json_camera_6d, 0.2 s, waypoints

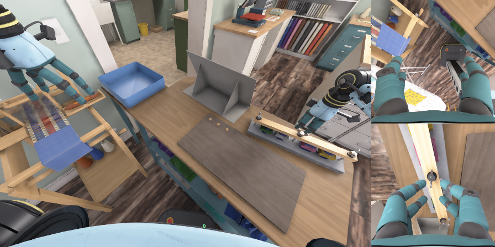R 515 10 557, 1 62 78, -72 55 -43, 25, tips 19 -20 131, 19 21 131, -19 21 131, -19 -20 131. L -324 -79 335, 0 62 78, 99 8 -7, 112, tips 19 66 131, 19 -66 131, -19 -66 131, -19 66 131. Base. Camera 577, 0 -62 -78
{"right": {"position": [0.515, 0.010, 0.557], "rotation": [0.698, 0.558, -0.448, -0.716, 0.550, -0.431], "gripper": 0.025, "thumb": [0.019, -0.020, 0.131], "index": [0.019, 0.021, 0.131], "middle": [-0.019, 0.021, 0.131], "ring": [-0.019, -0.020, 0.131]}, "left": {"position": [-0.324, -0.079, 0.335], "rotation": [0.106, -0.779, 0.618, 0.994, 0.083, -0.066], "gripper": 0.112, "thumb": [0.019, 0.066, 0.131], "index": [0.019, -0.066, 0.131], "middle": [-0.019, -0.066, 0.131], "ring": [-0.019, 0.066, 0.131]}, "base": [0.000, 0.000, 0.000]}

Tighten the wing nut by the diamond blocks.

{"right": {"position": [0.488, -0.003, 0.568], "rotation": [0.916, 0.312, -0.253, -0.402, 0.719, -0.567], "gripper": 0.005, "thumb": [0.019, -0.009, 0.127], "index": [0.019, 0.004, 0.125], "middle": [-0.019, 0.004, 0.125], "ring": [-0.019, -0.004, 0.125]}, "left": {"position": [-0.324, -0.079, 0.335], "rotation": [0.106, -0.779, 0.617, 0.994, 0.082, -0.066], "gripper": 0.112, "thumb": [0.019, 0.066, 0.131], "index": [0.019, -0.066, 0.131], "middle": [-0.019, -0.066, 0.131], "ring": [-0.019, 0.066, 0.131]}, "base": [0.000, 0.000, 0.000]}
